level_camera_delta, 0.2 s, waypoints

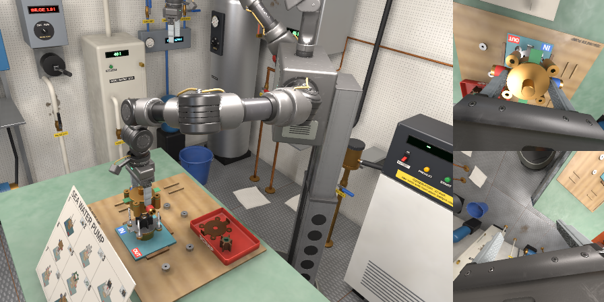R -198 366 1558, 0 100 0, -9 0 -100, 110. L -226 715 912, 0 100 0, -60 0 80, 82. Base. Camera 909, 3 51 86, 100 -7 0

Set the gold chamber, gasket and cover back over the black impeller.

R502500503500500500500 L504498497500500500488 B500500500
